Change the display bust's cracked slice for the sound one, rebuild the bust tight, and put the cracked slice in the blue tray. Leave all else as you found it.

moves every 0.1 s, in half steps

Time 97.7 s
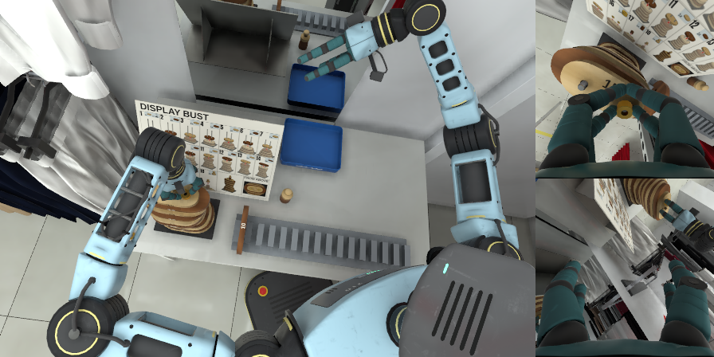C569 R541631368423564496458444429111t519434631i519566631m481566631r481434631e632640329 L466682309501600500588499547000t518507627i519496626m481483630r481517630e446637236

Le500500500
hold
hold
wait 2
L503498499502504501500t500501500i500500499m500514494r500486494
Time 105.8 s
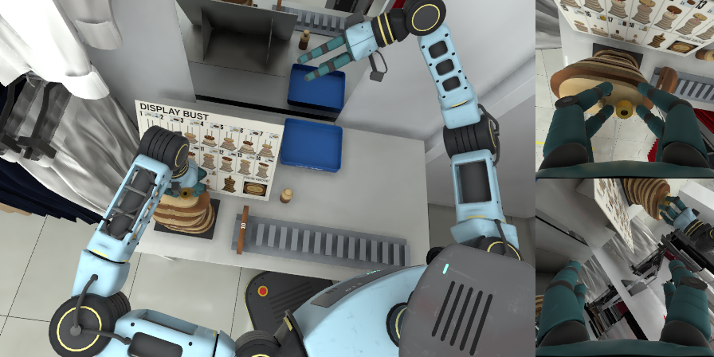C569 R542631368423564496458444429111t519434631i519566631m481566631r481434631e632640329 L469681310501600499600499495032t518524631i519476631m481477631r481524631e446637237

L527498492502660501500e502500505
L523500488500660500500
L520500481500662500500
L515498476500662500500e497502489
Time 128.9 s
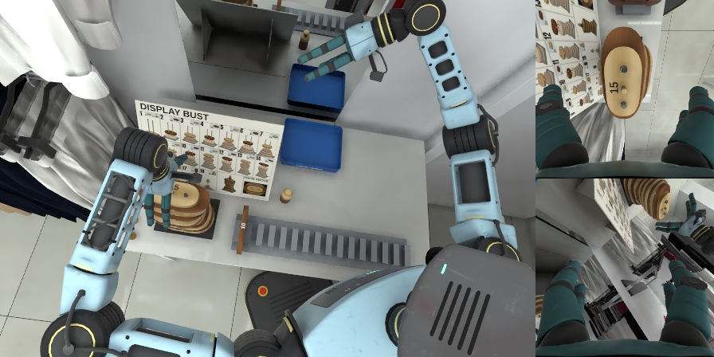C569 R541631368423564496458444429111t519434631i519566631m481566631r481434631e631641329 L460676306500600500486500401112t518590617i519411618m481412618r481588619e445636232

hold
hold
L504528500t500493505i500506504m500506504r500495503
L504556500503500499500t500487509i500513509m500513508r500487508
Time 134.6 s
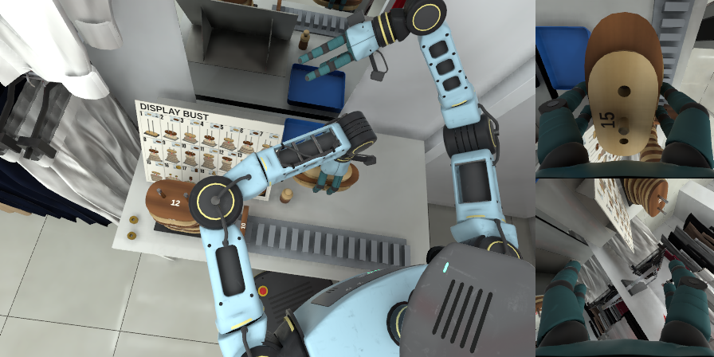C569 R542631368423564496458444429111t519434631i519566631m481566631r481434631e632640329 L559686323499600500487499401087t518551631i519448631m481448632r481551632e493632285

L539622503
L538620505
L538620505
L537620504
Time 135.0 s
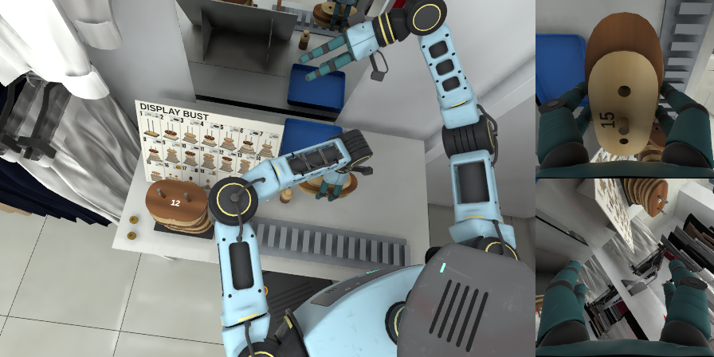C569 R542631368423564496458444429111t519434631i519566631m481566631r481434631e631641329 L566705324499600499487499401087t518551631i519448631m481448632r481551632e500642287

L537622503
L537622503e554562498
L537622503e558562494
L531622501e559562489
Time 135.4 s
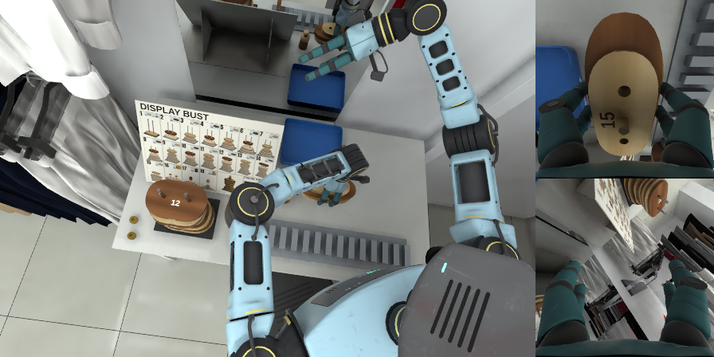C569 R542631368423564496458444429111t519434631i519566631m481566631r481434631e631641329 L572725325499600499487499401087t518551631i519448631m481448632r481551632e509652287

L522618501e552564485
L512594500e537550486
L503566499
L499544497
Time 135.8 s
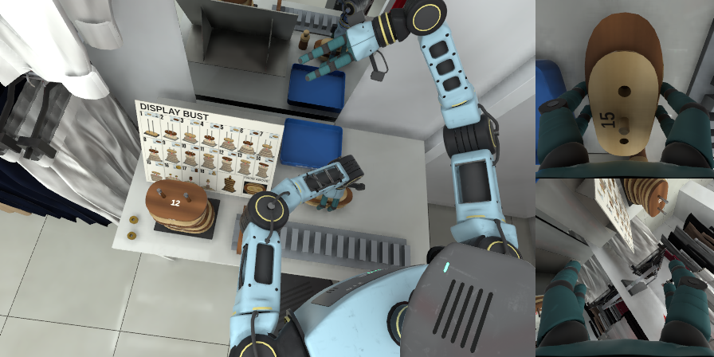C569 R542631368423564496458444429111t519434631i519566631m481566631r481434631e631641329 L576742326500600500487500401087t518551631i519448631m481448632r481551632e516660285

L497532498
L499520497
hold
hold
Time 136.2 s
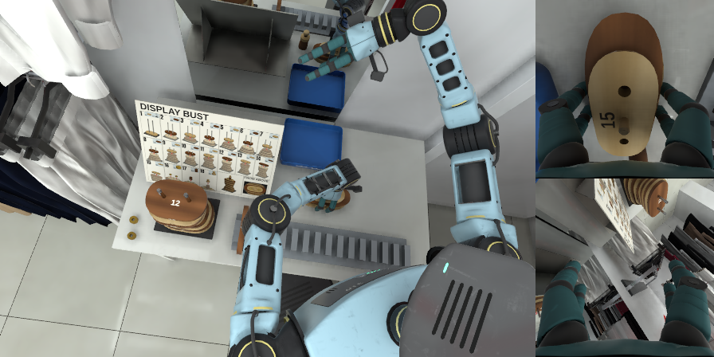C569 R542631368423564496458444429111t519434631i519566631m481566631r481434631e631641329 L575746326500600500487500401087t518551631i519448631m481448632r481551632e517663284

hold
L499502497t500483500i500525500m500525500r500475499
Lt500494501i500508501m500508501r500492501
Lt500501500i500499500m500499500r500501500
Lt500503500i500497500m500497500r500503500
Lt500505500i500495500m500495500r500505500
Lt500517499i500484498m500484498r500516499
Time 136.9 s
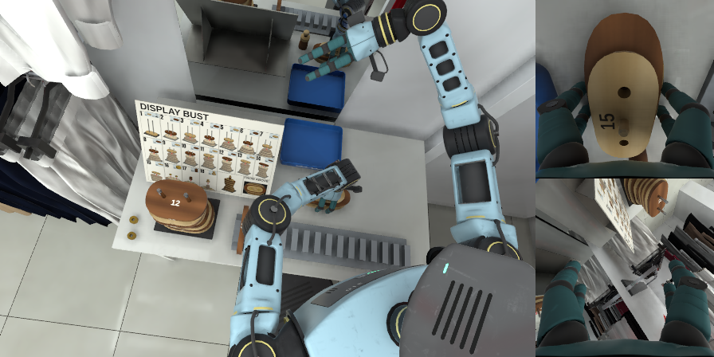C569 R542631368423563496458444429111t519434631i519566631m481566631r481434631e631641329 L575746326500600500487500401094t518554631i519444631m481444631r481554631e517663284

Lt500515499i500487499m500487499
Lt500509499i500492499m500492499r500510499
Lr500503499
hold
L499494497
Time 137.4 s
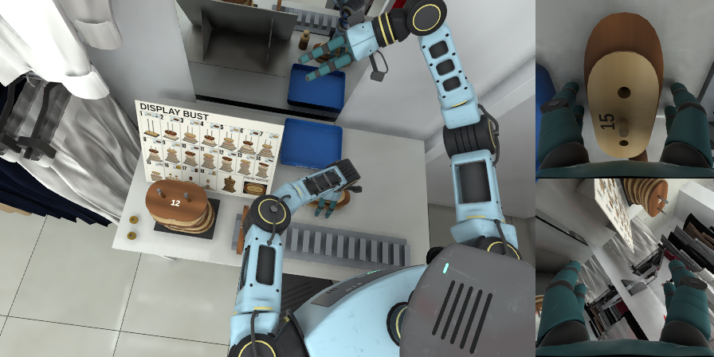C569 R542631368423564496458444429111t519434631i519566631m481566631r481434631e631641329 L575746326500600500487500401112t518568630i519432630m481432630r481568630e517663284

L499472497
L499446497
L499424497
L495414497
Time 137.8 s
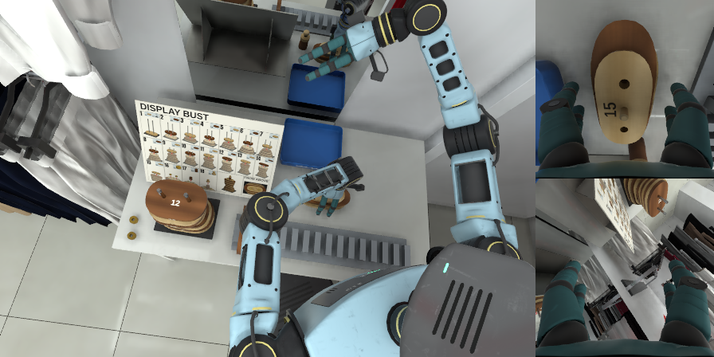C569 R542631368423563496458444429111t519434631i519566631m481566631r481434631e631641329 L575740326500600501487501401112t518568630i519432630m481432630r481568630e515660285

L481404494e459448512
L459398491e438440509
L430402486
L405412482
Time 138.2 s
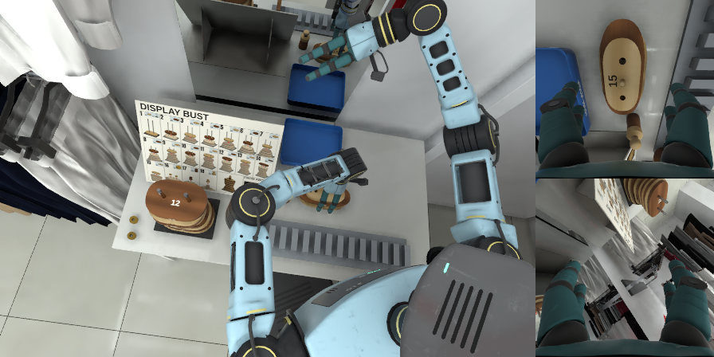C569 R542631368423563496458444429111t519434631i519566631m481566631r481434631e631641329 L570724325500600501487501401112t518568630i519432630m481432630r481568630e506651287

L388418479
L380422477
L380424477e390454464
L381426475e396456456
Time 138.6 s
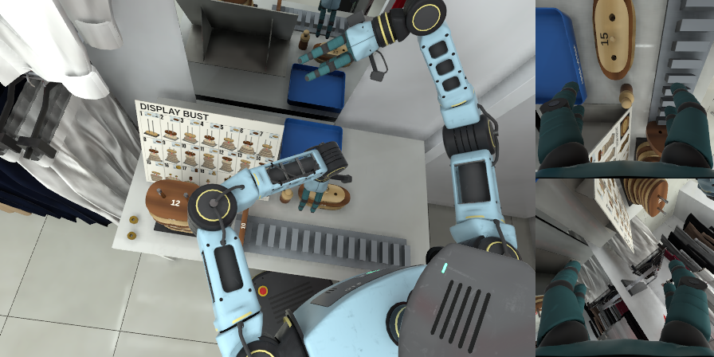C569 R542631368423563496458444429111t519434631i519566631m481566631r481434631e631641329 L552711322501600501487502401112t518568630i519432630m481432630r481568630e487643283

L381426475e399454446
L378426476
L378426476
L378424476
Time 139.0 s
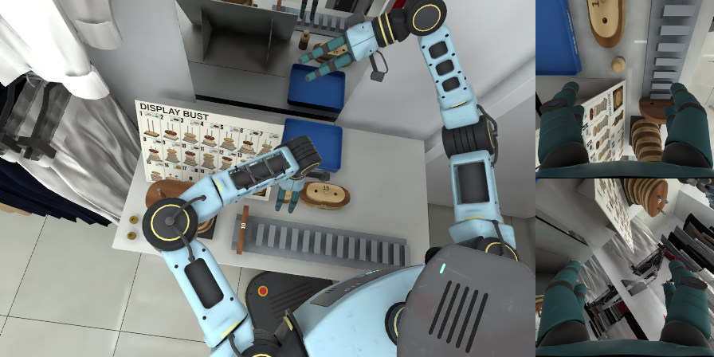C569 R542631368423564496458444429111t519434631i519566631m481566631r481434631e631641329 L533700319501600501487502401112t518568630i519432630m481432630r481568630e471637274

L380426477
L380426477
L380426477e439476425
L378428476e443474421
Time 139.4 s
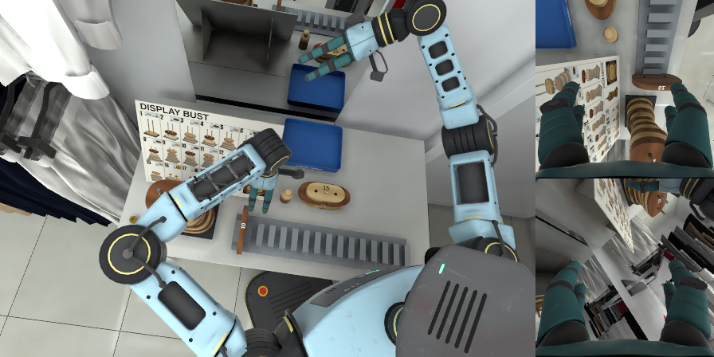C569 R542631368423564496458444429111t519434631i519566631m481566631r481434631e631641329 L514688315501600501487501401112t518568630i519432630m481432630r481568630e459633261

L377434475
L372442475
L368454475
L366468474497502501500
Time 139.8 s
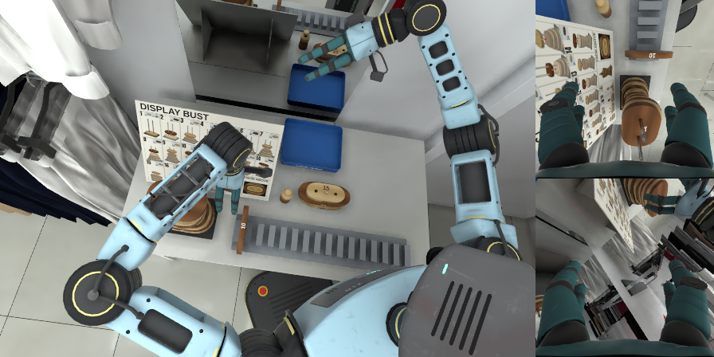C569 R542631368423563496458444429111t519434631i519566631m481566631r481434631e632641329 L494678312501600501487501401112t518568630i519432630m481432630r481568630e451630248

L363480474
L361490473
L360496472e481506435
L366500474
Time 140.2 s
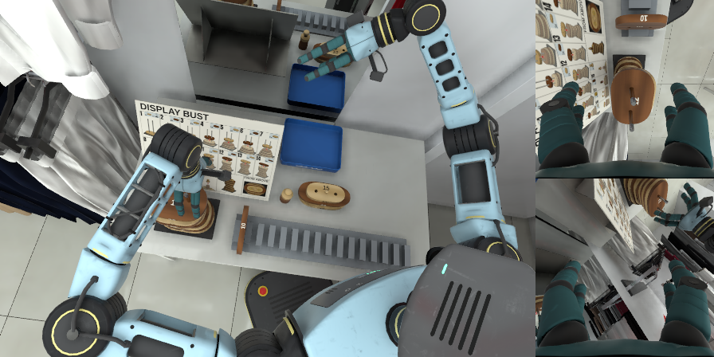C569 R542631368423564496458444429111t519434631i519566631m481566631r481434631e631641329 L472675308501600500486501401112t518568630i519432630m481432630r481568630e446632236

L402500480
hold
hold
hold
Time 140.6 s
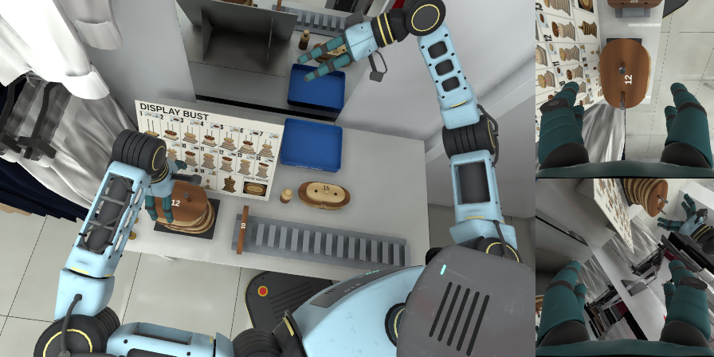C569 R541631368423564496458444429111t519434631i519566631m481566631r481434631e631641329 L460676305501600500486500401112t518568630i519432630m481432630r481568630e445633231

hold
hold
hold
L501518498501500503500t500506496i500494496m500494496r500507496
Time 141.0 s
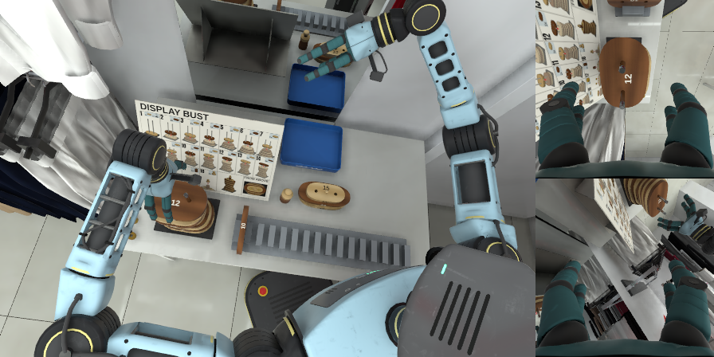C569 R541631368423564496458444429111t519434631i519566631m481566631r481434631e631641329 L460676305501600500486500401112t518568630i519432630m481432630r481568630e445633231

L501540498
L501562498
L503574499
L503582499
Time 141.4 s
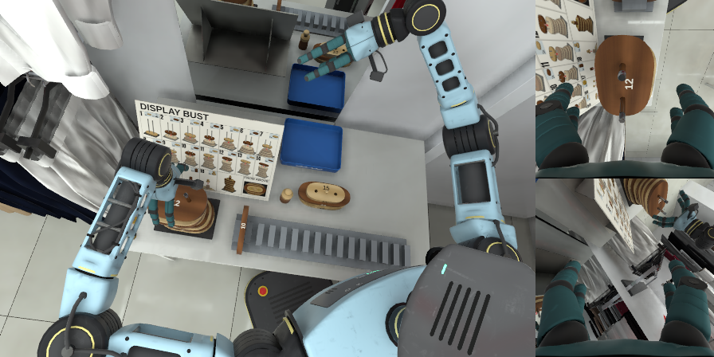C569 R541631368423564496458444429111t519434631i519566631m481566631r481434631e631641329 L460685306499600500486500401112t518574626i519426626m481426626r481574626e445635230

L501582498i500499500
L501572498
L502556497
L502534497
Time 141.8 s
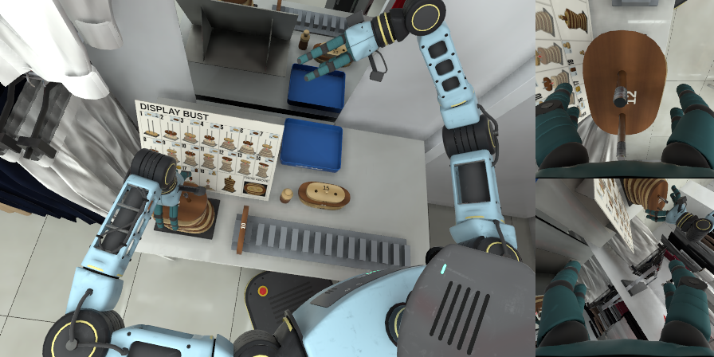C569 R541631368423564496458444429111t519434631i519566631m481566631r481434631e631641329 L460697306500600500486500401112t518574626i519426626m481426626r481575626e445639230

hold
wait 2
L503500499
hold
Lt500490505i500513505m500511505r500487505
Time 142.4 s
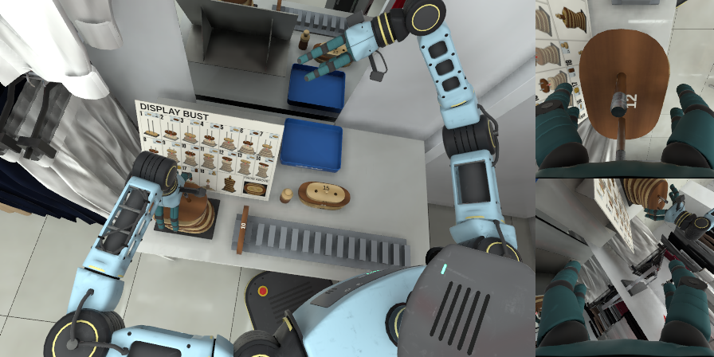C569 R541631368423564496458444429111t519434631i519566631m481566631r481434631e631641329 L460698306499600500486500401112t518574626i519425626m481426626r481575626e444639230

Lt500489505
Lt500490504m500510504
Lt500492501i500508501m500509501r500491501
Li500506500
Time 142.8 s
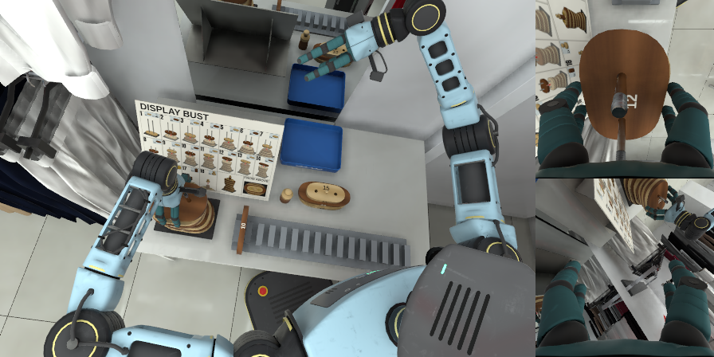C569 R541631368423564496458444429111t519434631i519566631m481566631r481434631e631641329 L460698306499600500486500401108t518562631i519438631m481438631r481562631e444639230

Lt500495500i500502500m500505500r500495500
Lt500496501i500507502m500507502r500493502
Lt500487503i500522504m500522504r500478504
Lt500478503i500537503m500536503r500465503
Lt500475502i500540501m500540501r500461501
Lm500539501
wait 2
L501472498
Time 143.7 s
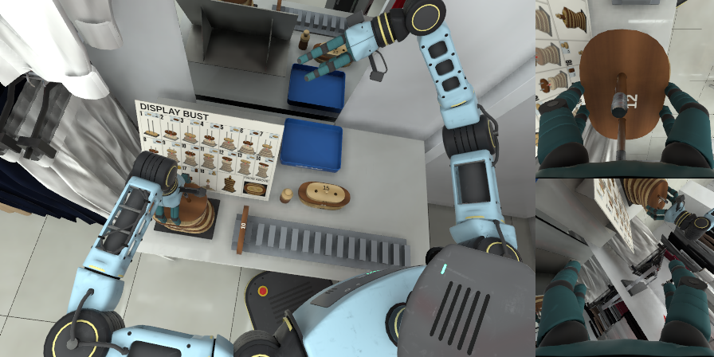C569 R541631368423564496458444429111t519434631i519566631m481566631r481434631e631641329 L460698306499600500486500401100t518558631i519441631m481441631r481558631e444639230

L501446498
L501422498e502474501
L504414497
L504412497
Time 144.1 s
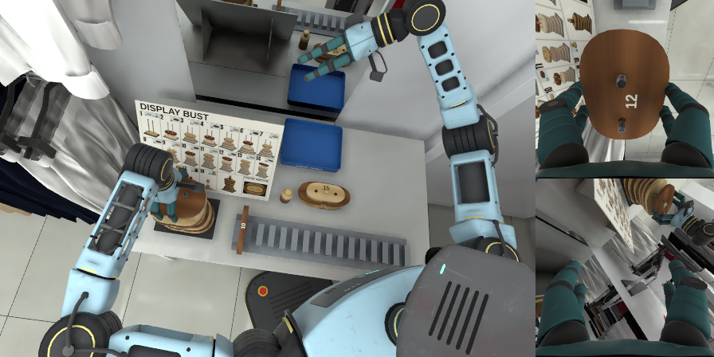C569 R541631368423564496458444429111t519434631i519566631m481566631r481434631e631641329 L460687306499600501486501401100t518558631i519441631m481441631r481558631e445636230

L505412498
L519414495
L543422489
L574444482
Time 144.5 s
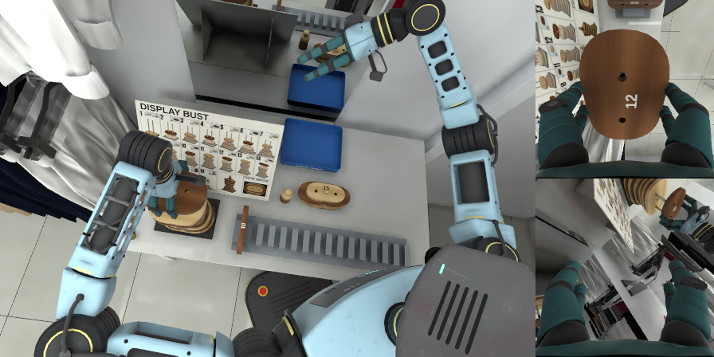C569 R541631368423564496458444429111t519434631i519566631m481566631r481434631e631641329 L463674305500600501486501401100t518558631i519441631m481441631r481558631e445633231

L599468477
L616486473
L621496471e509486530
L624500470498498499500e510482535
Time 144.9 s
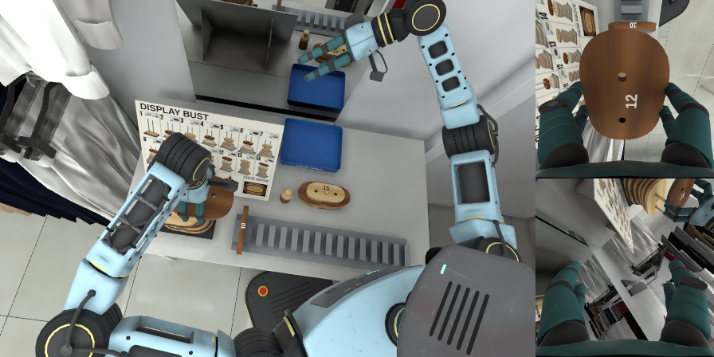C569 R541631368423564496458444429111t519434631i519566631m481566631r481434631e631641329 L481671301499600501486500401100t518558631i519441631m481441631r481558631e446631234

L624500470
L627500470
L627500470
L627498470
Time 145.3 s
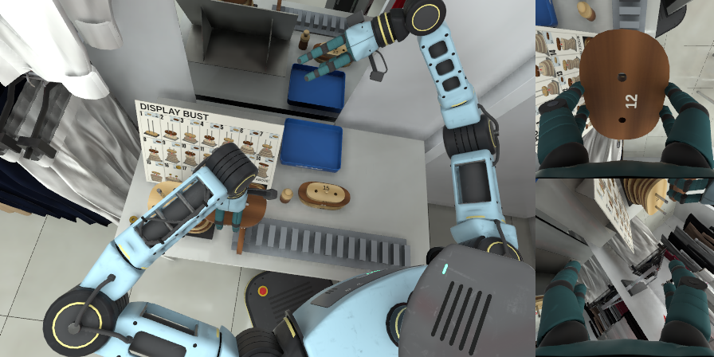C569 R542631368423564496458444429111t519434631i519566631m481566631r481434631e632640329 L500671297498600500487500401100t518558631i519441631m481441631r481558631e448628241

L627500470
L624500470e541474571
L624500470
L622508470
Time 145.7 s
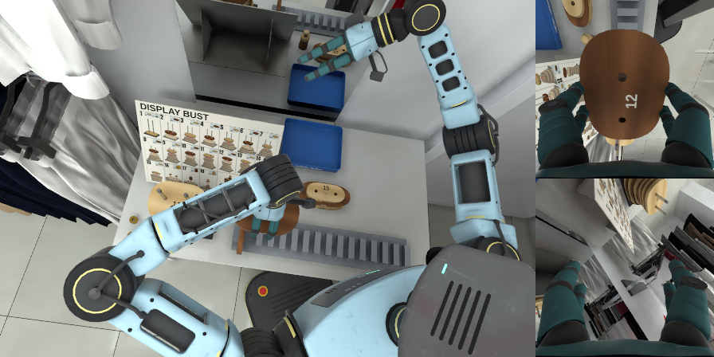C569 R542631368423564496458444429111t519434631i519566631m481566631r481434631e631641329 L520671293498600500487500401100t518558631i519441631m481441631r481558631e454624252

L617520471
L588552478
L554584484
L525608491e508544527
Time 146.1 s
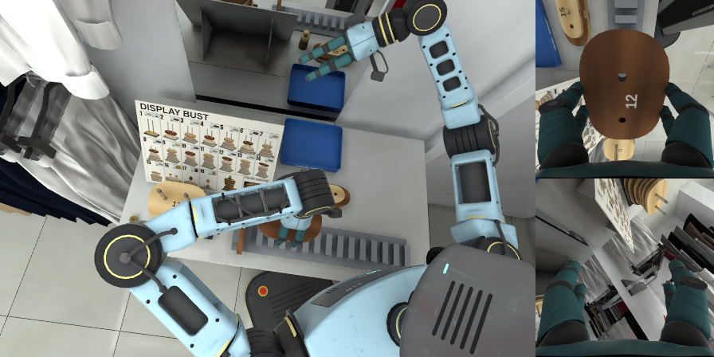C569 R542631368423564496458444429111t519434631i519566631m481566631r481434631e631641329 L533680290498600500487499401100t518558631i519441631m481441631r481558631e462623263

L510620494e501550519
L503624495e503550515
L503624495
L503624495
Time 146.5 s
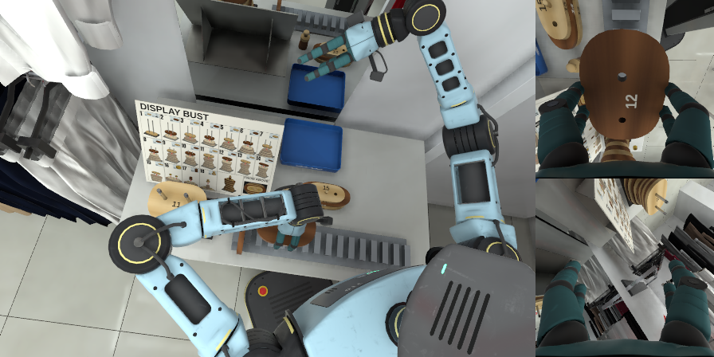C569 R542631368423564496458444429111t519434631i519566631m481566631r481434631e631641329 L534700290498600499487499401100t518558631i519441631m481441631r481558631e463631266

L502624497
L500624496
L500624496
L500626496
